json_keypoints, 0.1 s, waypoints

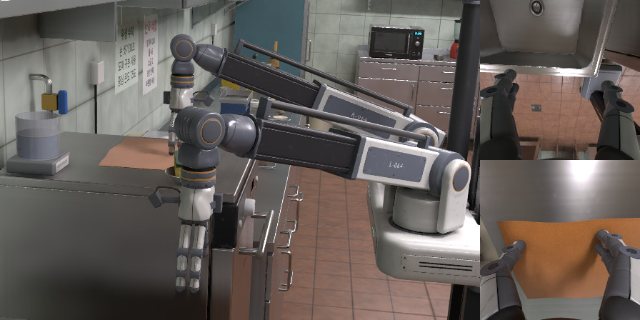R 647 -13 1186, 0 1 -100, -4 100 1, 110, tips 0 -64 146, 12 64 147, -12 63 147. L 491 625 1128, 0 0 -100, 0 -100 0, 126, tips 0 75 145, 12 -74 147, -12 -74 147. Camera 293 1806 1632, 11 -96 -25, -99 -12 4
{"right": {"points": [646.7, -13.5, 1306.5, 649.4, -77.7, 1186.1, 644.4, 52.3, 1186.9], "thumb": [0.0, -63.7, 145.9], "index": [11.5, 63.7, 146.7], "middle": [-11.5, 63.2, 146.7]}, "left": {"points": [491.3, 625.2, 1248.2, 491.1, 552.0, 1128.3, 491.1, 698.1, 1128.1], "thumb": [0.0, 75.1, 145.4], "index": [11.5, -74.1, 146.5], "middle": [-11.5, -74.1, 146.5]}}

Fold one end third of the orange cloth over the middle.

{"right": {"points": [622.6, -43.7, 1302.1, 625.2, -105.5, 1180.7, 619.5, 23.1, 1183.4], "thumb": [0.0, -63.3, 146.2], "index": [11.5, 62.7, 146.8], "middle": [-11.5, 63.9, 146.6]}, "left": {"points": [491.3, 624.7, 1248.6, 491.2, 551.6, 1128.6, 491.2, 697.7, 1128.6]}}
